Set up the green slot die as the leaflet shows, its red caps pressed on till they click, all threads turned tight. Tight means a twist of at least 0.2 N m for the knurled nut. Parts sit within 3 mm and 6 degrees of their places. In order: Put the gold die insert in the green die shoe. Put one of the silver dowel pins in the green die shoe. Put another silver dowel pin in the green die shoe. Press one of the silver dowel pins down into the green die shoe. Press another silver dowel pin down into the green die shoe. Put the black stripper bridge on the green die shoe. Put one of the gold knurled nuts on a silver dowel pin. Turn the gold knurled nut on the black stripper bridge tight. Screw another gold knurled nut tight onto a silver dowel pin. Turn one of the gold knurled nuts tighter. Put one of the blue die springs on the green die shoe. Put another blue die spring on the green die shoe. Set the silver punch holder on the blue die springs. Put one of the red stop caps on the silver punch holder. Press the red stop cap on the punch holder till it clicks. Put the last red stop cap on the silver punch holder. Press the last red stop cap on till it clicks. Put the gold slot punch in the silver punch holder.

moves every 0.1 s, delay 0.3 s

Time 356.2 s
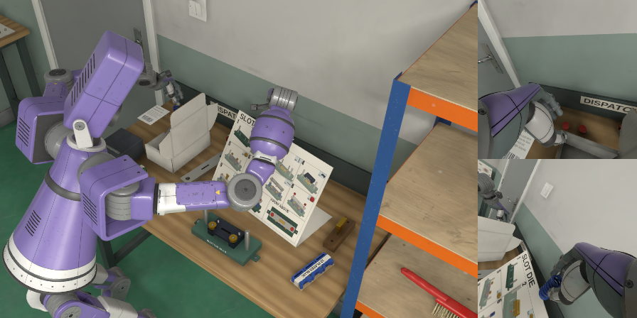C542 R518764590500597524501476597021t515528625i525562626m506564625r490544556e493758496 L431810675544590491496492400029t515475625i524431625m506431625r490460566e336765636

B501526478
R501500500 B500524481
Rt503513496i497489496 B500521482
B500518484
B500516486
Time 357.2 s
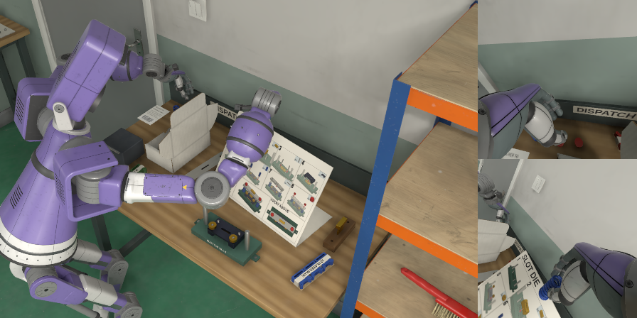C542 R512764587504597524516476596021t515527624i524562625m506564625r490544556e473758498 L440810685542590484481492402029t515475625i524431625m506431625r490460566e339765661

hold
hold
R504503489504501500500
R507508477508501501500
R510513464512502502500
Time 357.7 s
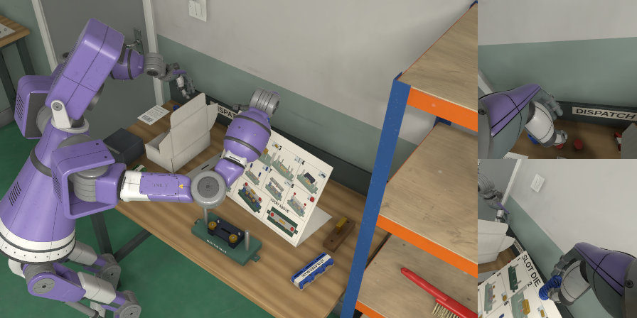C542 R512764587504597524518476595021t515527624i524562625m506564625r490544556e471758499 L441810685541590484479492402029t515475625i524431625m506431625r490460566e340765663

R511516455516502502500
R508516452517502501500
R504515452516503500500
R498515449512503496500e470513446
R491515448507503491500e466502444
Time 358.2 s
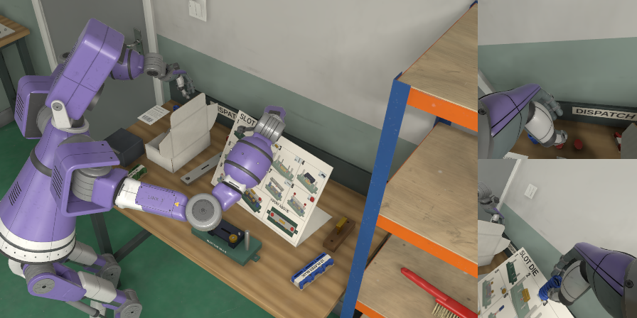C542 R516769573504591541521459589021t516527624i524562625m506564625r490544556e467768483 L441810685541590484479492403029t515475625i524431625m506431625r490460566e340765663

R485514453504503490500e464488446
R482515457503502492500e463473449
R482516463499502496500e468456459
R481519469493503500500e474438471 Le501500500
R482522474489505504500e481440484
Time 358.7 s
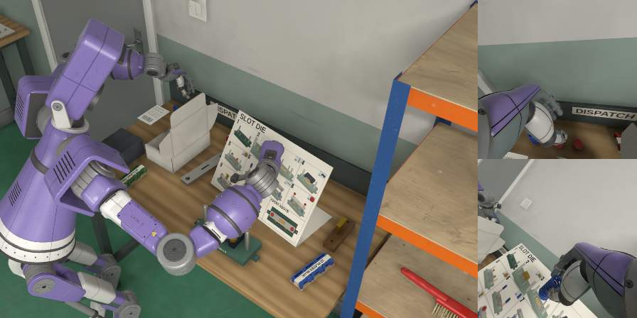C542 R514776546516580557520440578021t516527624i524562625m506564625r490544556e450771453 L441810685541590484479492403029t515475625i524431625m506431625r490460566e340765663

R483525476486506508500e485455492
R484525478485506509500e489472496
R483530480484506510500e493474500
R486532484487505508500
R489537488490504506500
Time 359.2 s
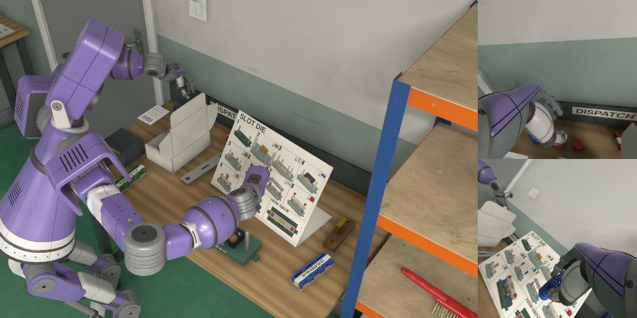C542 R504787529519587545527452583021t516527624i524562625m506564625r490544556e437744439 L441810685541590484479492402029t515475625i524431625m506431625r490460566e340765663

R493535492493502503500
R496529496
R499518499t502513497i499490497
hold
R500501500
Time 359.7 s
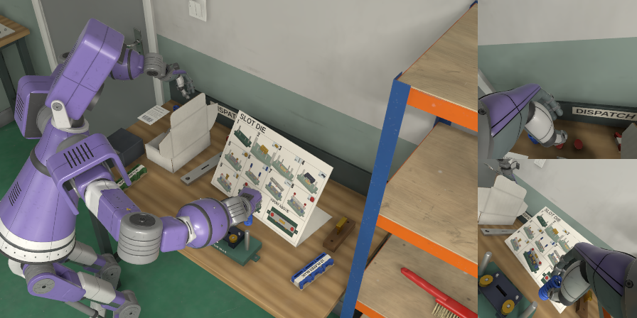C542 R497806520510597523539475589021t516527624i524562625m506564625r490544556e436737440 L441810685541590484479492402029t515475625i524431625m506431625r490460566e340765663

hold
hold
R500499500499500501500
R500499500497500501500
R500499501496500501500
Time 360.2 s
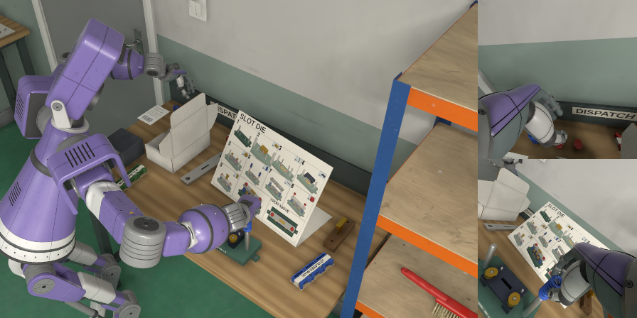C542 R497811520510597523538475589021t515527624i525561626m506564625r490544556e437740440 L441810685541590484479492402029t515475625i524431625m506431625r490460566e340765663

R500499501496500501500
R500500501497500501500
hold
hold
hold
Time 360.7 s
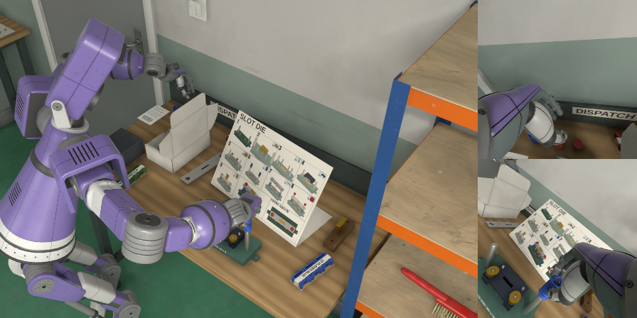C542 R497811520508598518539481590021t515527624i525561626m506564625r490544556e438737442 L441810685541590484479492402029t515475625i524431625m506431625r490460566e340765663

R501501500
R501502500
R500503500
R500503500
R500504500
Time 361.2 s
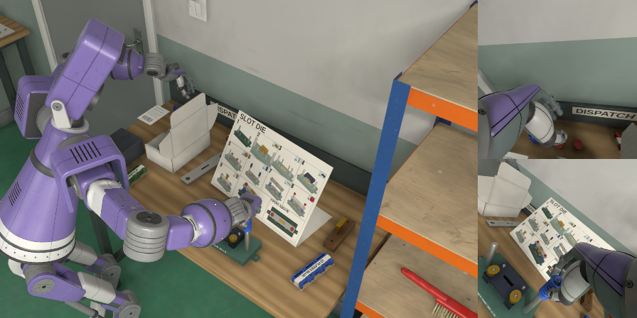C542 R497811520508598516539482590021t515527624i525561626m506564625r490544556e439737442 L441810685541590484479492402029t515475625i524431625m506431625r490460566e340765663

R500504500
R500509500e504501503
R500515500e505505503
R500519500e503512500
R500520500e503518499
